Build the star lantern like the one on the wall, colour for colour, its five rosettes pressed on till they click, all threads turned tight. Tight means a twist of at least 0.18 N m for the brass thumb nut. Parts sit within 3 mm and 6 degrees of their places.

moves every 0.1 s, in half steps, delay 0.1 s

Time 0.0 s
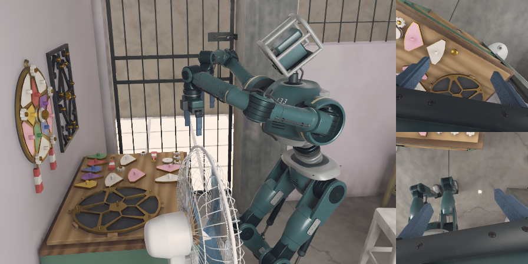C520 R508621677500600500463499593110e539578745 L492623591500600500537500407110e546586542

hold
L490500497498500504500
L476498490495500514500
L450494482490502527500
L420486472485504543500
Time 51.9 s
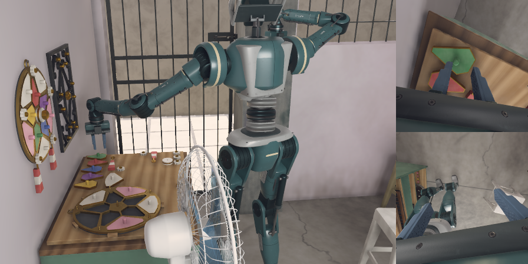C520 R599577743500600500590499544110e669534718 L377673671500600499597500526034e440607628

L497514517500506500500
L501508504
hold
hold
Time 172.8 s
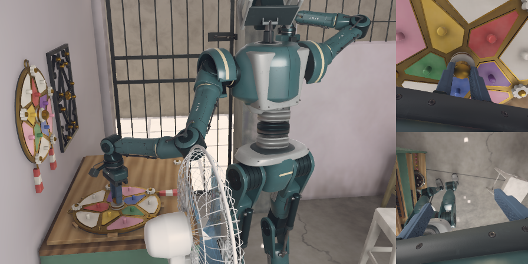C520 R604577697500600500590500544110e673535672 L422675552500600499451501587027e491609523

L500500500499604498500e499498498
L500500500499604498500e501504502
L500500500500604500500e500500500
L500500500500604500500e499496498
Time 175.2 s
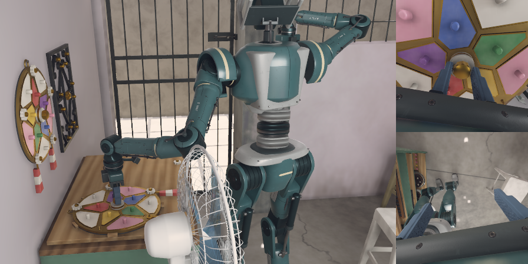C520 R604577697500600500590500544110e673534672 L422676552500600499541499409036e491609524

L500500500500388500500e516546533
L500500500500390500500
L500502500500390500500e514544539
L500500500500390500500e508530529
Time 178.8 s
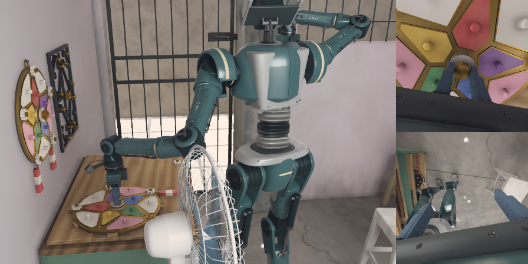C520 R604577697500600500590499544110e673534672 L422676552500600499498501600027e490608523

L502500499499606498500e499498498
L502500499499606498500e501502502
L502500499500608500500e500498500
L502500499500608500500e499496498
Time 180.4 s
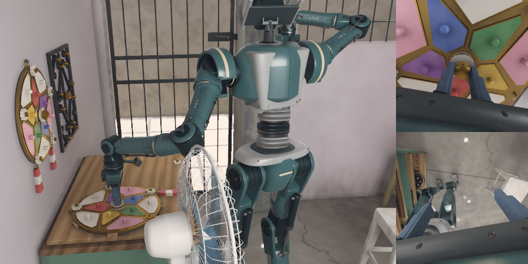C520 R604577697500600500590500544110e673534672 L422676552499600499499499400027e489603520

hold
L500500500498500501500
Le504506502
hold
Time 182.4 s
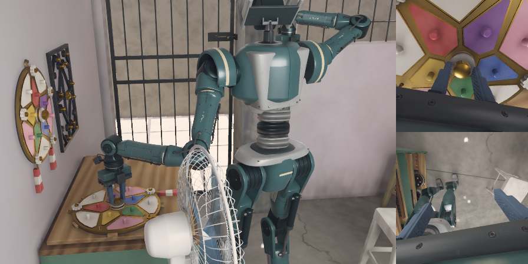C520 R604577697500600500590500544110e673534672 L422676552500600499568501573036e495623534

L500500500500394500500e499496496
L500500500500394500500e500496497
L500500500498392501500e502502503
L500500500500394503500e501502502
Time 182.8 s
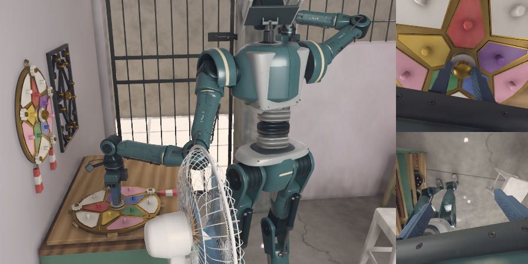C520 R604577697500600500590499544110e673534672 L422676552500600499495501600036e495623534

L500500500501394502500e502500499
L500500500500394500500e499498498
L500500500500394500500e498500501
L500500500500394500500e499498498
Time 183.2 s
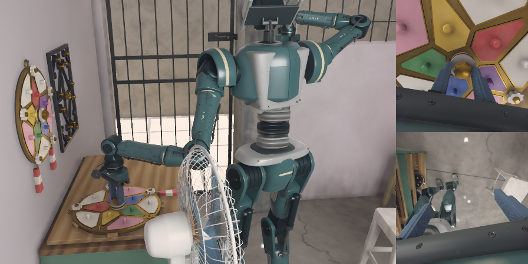C520 R604577697500600500590500544110e673534672 L422676552500600499425501566036e495623534

L500500500501394502500e500500500
L500500500501394502500e501504502
L500500500500392500500e500502503
L500500500500392500500
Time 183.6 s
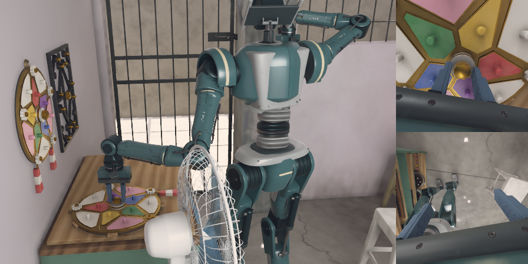C520 R604577697500600500590500544110e673534672 L422676552499600499400499493036e496624535

L500500500500408500486
L500502500500482500500
L500500500500562500500
L500500500500600500500
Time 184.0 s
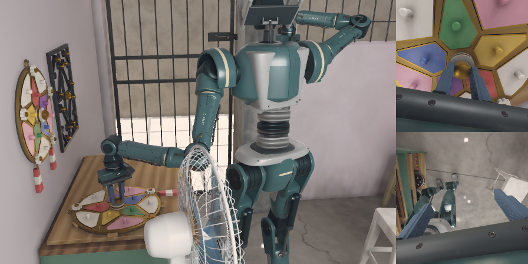C520 R604577697500600500590500544110e673534672 L422676552500600499418499443027e496626538

L500500500499608498500
L500500500499608498500
L500500500500606500500
L500500500500606500500
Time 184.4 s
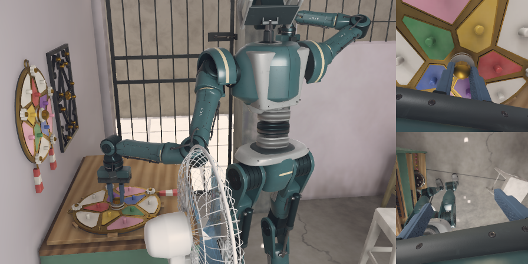C520 R604577697500600500590500544110e673534672 L422676552500600499401500517027e494617529

L500500500499608498500
L500500500499608498500e488474484
L500500500499606498500e496492495
L500500500499606498500e500500500
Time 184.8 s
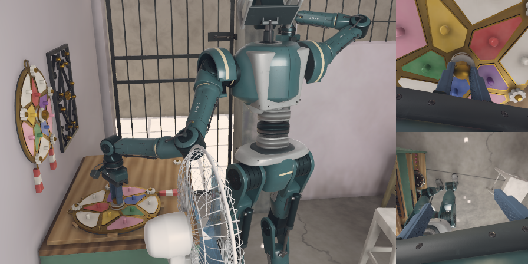C520 R604577697500600500590500544110e673534672 L422676552500600499444501583027e491609523

L502500499499606498500e500500500
L502500499500606500500e499498498
L502500499500606500500e502498499
L502500499499608498500e500500500
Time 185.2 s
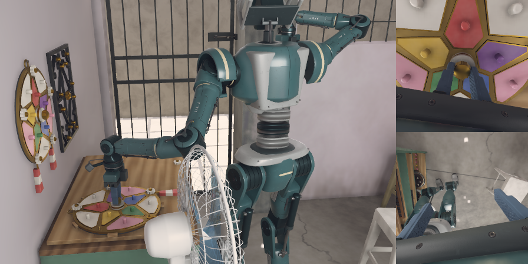C520 R604577697500600500590499544110e673534672 L422676552500600499520501598027e490608523

L502500499499608498500e500500500
L502500499499606498500e500500500
L502500499500606500500e500500500
L502500499500608500500e500500500
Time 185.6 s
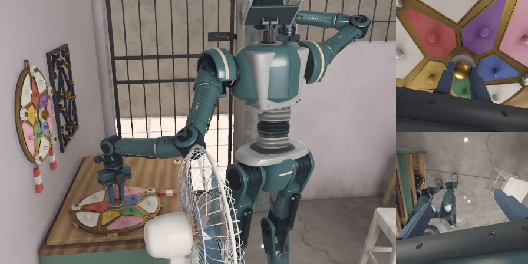C520 R604577697500600500590499544110e673534672 L422676552500600499584501554027e490608523

L500500497499608498500e500500500
L500500497499606498500e500500500
L500500497499606498500e499498498
L499500498499606498500e500500500
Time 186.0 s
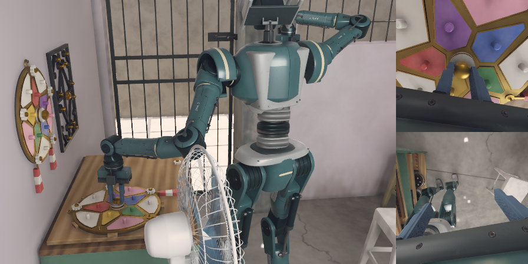C520 R604577697500600500590500544110e673534672 L422676552500600499597500477027e491608523

L499500498499608498500e500500500
L499500498499608498500e499498498
L499500498499606498500e499498498
L499500498500608500500e494484492
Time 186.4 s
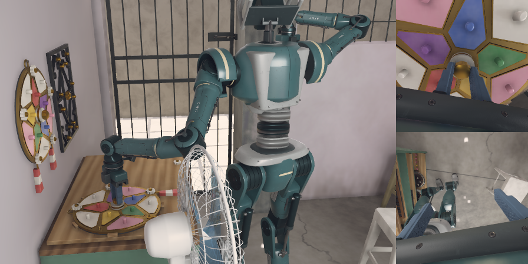C520 R604577697500600500590500544110e673534672 L422676552500600499552499414027e490608523

L499500498498600501500
L499500498498564501500
hold
hold
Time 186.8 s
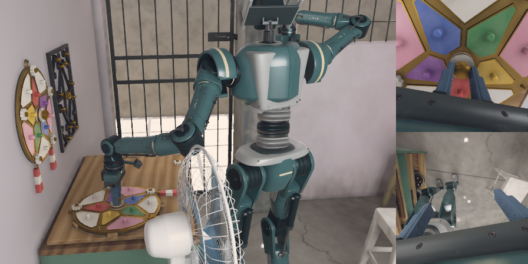C520 R604577697500600500590500544110e673534672 L422676552500600499487499401027e489604521

hold
L500500500500456500510e507520510
L499500498500410500509
L499500498500394500500e518544524
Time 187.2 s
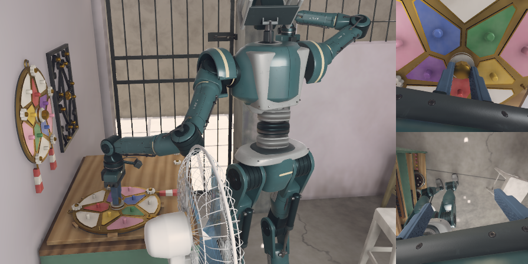C520 R604577697500600500590499544110e673534672 L422676552500600499498499400028e489605521

L500500500498394501500
L501502502498394501500e516544528
L500500500500394500500
L500500500501392502500e514544537
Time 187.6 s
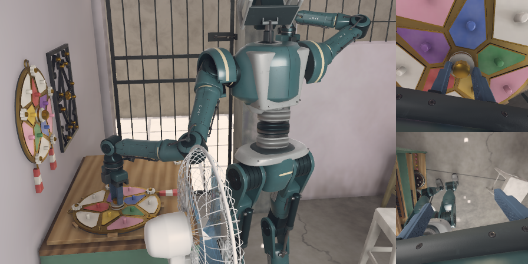C520 R604577697500600500590500544110e673534672 L422676552500600498570499429036e493614527

L500500500501392502500
L501502502500394500500
L500500500500394500500e501512512
L498500501498394501500e500500500
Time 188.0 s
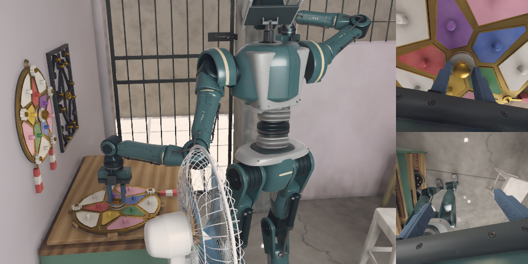C520 R604577697500600500590499544110e673534672 L422676552500600499600500492036e495623534

L500500500498394501500e500502500
L500500500501392502500e500502500
L500500500501392502500e499496496
L500500500500392500500e499496498
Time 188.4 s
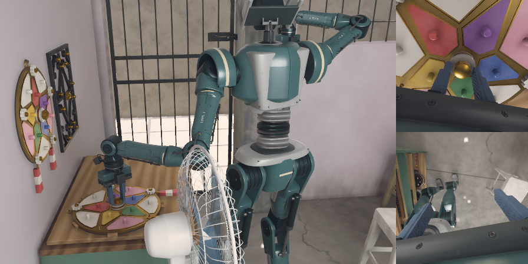C520 R604577697500600500590500544110e673535672 L422676552500600499576501565036e495624534

L500500500500394500500e501502504
L500500500501394502500e502506506
L500500500501394502500e501502502
L500500500500392500500e498498497
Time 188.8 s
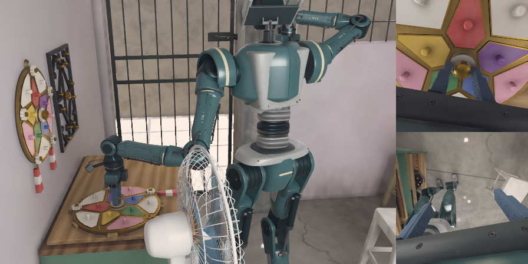C520 R604577697500600500590499544110e673534672 L422676552500600499505501600036e496624535

L500500500500394500500e498498497
L500500500500394500500e499496496
L500500500500392500500e500500500
L500500500500392500500e501504504
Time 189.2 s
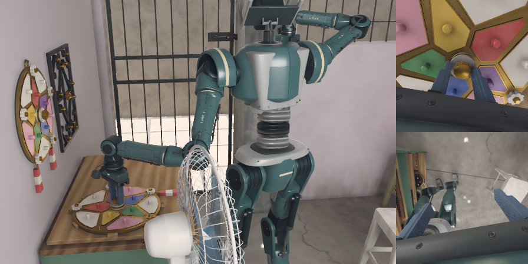C520 R604577697500600500590500544110e673534672 L422676552500600499425500566036e496623534

L500500500500392500500e501502502
L500500500500394500500e499496496
L500500500500394500500e500498497
L500500500498392501500e503508510
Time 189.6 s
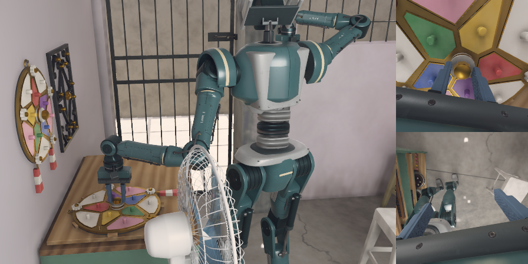C520 R604577697500600500590499544110e673534672 L422676552500600499400500492036e495623534

L500500500498408501486
L500500500500482500500
L498500501500562500500
L500500500500600500500
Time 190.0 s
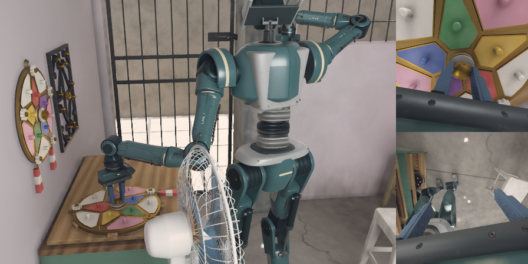C520 R604577697500600500590499544110e673534672 L422676552500600499418499442028e496625536

L500500500502606499500
L500500500499606498494
L500500500499606498500
L500500500499608498500
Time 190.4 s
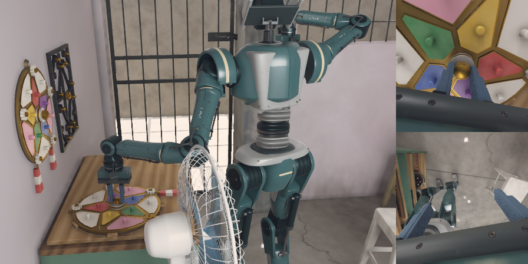C520 R604577697500600500590500544110e673534672 L422676552500600499400500505028e493616528

L500500500499608498500
L501500502499606498500e492482489
L501500502499606498500e501504502
L503500500499606498500e500500500
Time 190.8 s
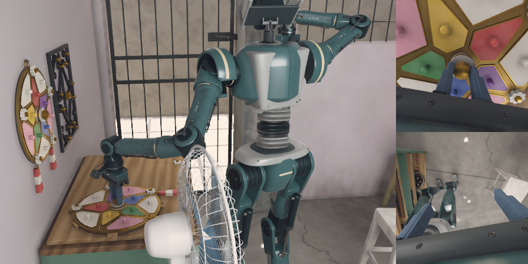C520 R604577697500600500590500544110e673534672 L422676552499600499442501582028e490608523

L502500499499606498500e500498500
L502500499499608498500e501504502
L502498499499608498500e499498498
L502498499499606498500e500500500
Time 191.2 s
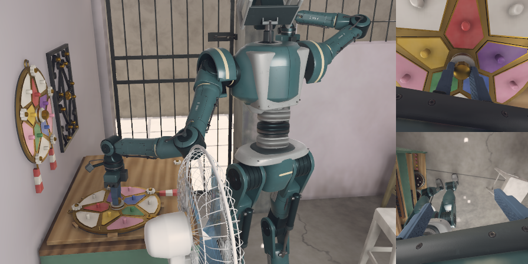C520 R603577697500600500590499544110e673534672 L422676552499600499509501600028e491609523

L502500499499606498500e501502502
L502500499499606498500e499496498
L502500499499606498500e499498498
L502500499499606498500e501504502
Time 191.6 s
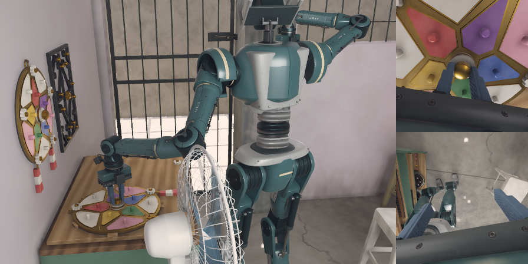C520 R604577697500600500590499544110e673534672 L422676552499600499583501555027e490608523

L500498497499608498500e499498498
L500498497499608498500e500498500
L500500497499608498500e501502502
L500500497499606498500e497496500
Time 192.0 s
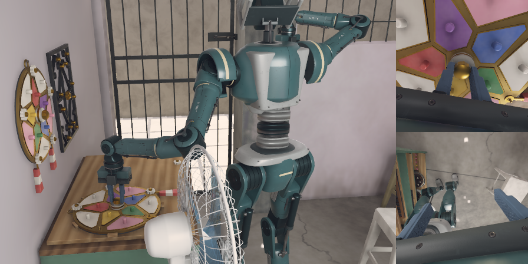C520 R603577697500600500590499544110e673534672 L422676552499600499598500478028e491608523

L499500498499606498500e497498500
L499500498499608498500e498502501
L499500498499608498500e498496497
L499500498499606498500
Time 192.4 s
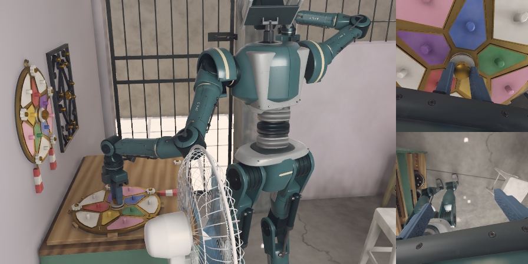C520 R604577697500600500590500544110e673534672 L422676552500600499553500415028e491609523

L499500498499600498500e484466485
L499500498498564501500
hold
hold
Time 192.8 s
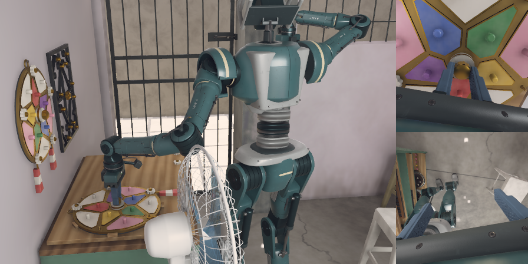C520 R604577697500600500590500544110e673534672 L422676552500600499491499400028e488604521

hold
L499498498500456500510
L499498498500412500508e513532515
L500500500500394500500
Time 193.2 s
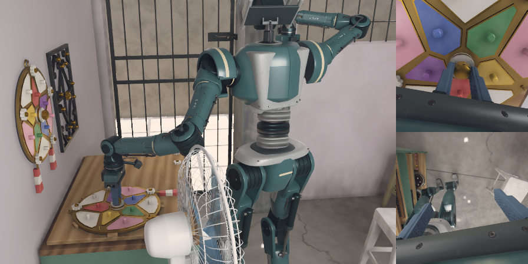C520 R604577697500600500590500544110e673534672 L422676552500600499491499400028e489605521

L501502502500394500500e516544525
L501500502500394500500
L500500500500394500500e515544531
L500500500498396501500
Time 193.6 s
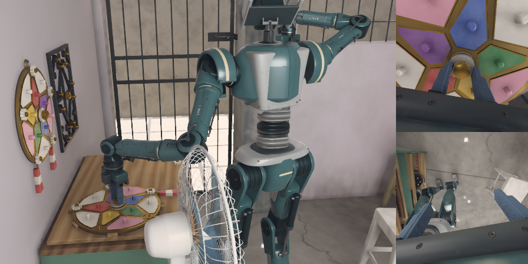C520 R604577697500600500590500544110e673534672 L422676552500600499571500430035e493614526

L500502500498394501500e514544537
L500500500500394500500
L500500500500394500500e506522522
L500500500500396500500e502504506
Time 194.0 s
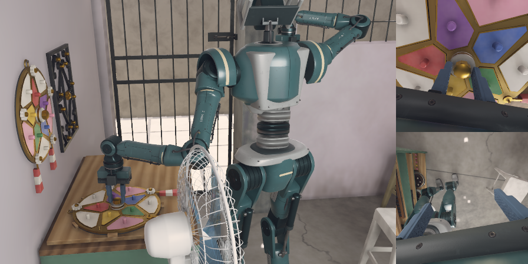C520 R604577697500600500590500544110e673535672 L422676552500600499600500502035e495623534

L500500500501396502500e502500499
L500500500500394503500e502498496
L500500500498394501500e500500500
L500500500500394500500e500502503
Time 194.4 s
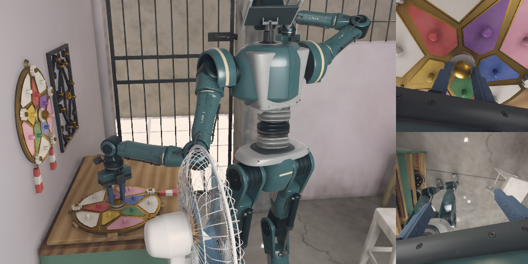C520 R604577697500600500590500544110e673535672 L422676552500600499569501572035e496623534

L500500500501394502500e501502502
L500500500501394502500e501500502
L500500500500394500500e499496498
L500502500500394500500e499500498
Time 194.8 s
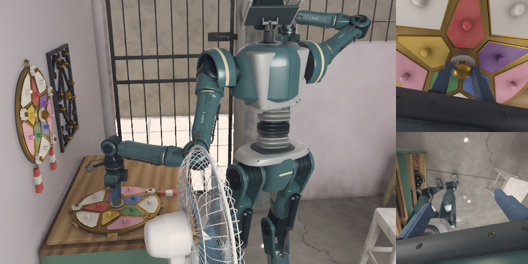C520 R604577697500600500590499544110e673534672 L422676552499600499497501600035e496624535

L500500500500394500500e501504502
L500500500501396502500e501502502
L500500500501394502500e500496497
L500500500500394500500e499496498
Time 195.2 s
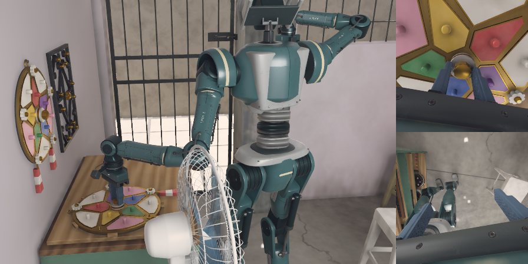C520 R604577697500600500590500544110e673534672 L422676552499600499427500568035e496624535

L500500500500394500500e500502503
L500500500500394500500e500502500
L500500500500410500487e498496494
L500500500500482500500
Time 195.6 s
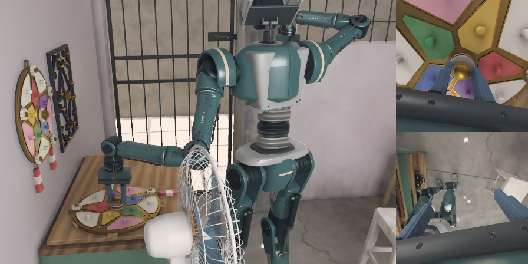C520 R604577697500600500590500544110e673534672 L422676552500600499400500495035e496624535

L500500500500558500500
L500500500500596500500
L500500500499606498500
L500500500499604498495
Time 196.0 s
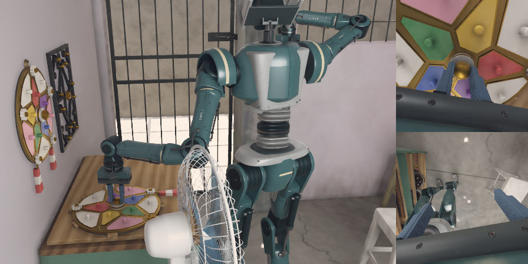C520 R604577697500600500590500544110e673534672 L422676552499600499402500518027e494618529

L500500500500604500500
L500500500499604498500e486464478
L500500500499604498500e493482490
L502500499499604498500e499496498
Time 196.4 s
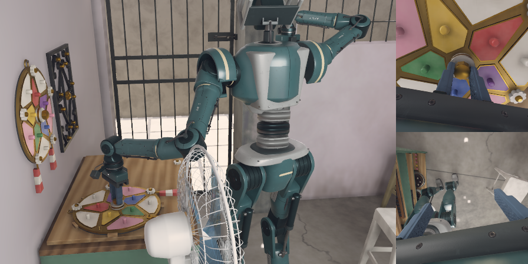C520 R604577697500600500590500544110e673534672 L422676552499600499436500577027e491609523

L502500499499604498500e500500500
L502500499499604498500e500502500
L502500499499604498500e500502500
L502500499499604498500e498494497
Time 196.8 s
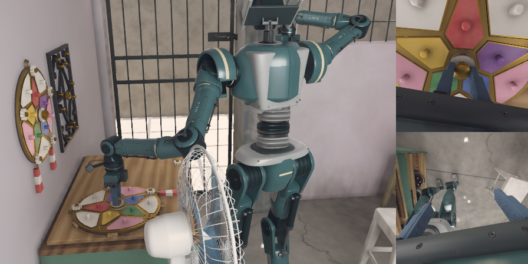C520 R604577697500600500590500544110e673535672 L422676552499600499518501598027e490609523

L502500499499604498500e499496498
L502500499499604498500e502504503
L502500499499604498500e500500500
L502500499499604498500e500500500
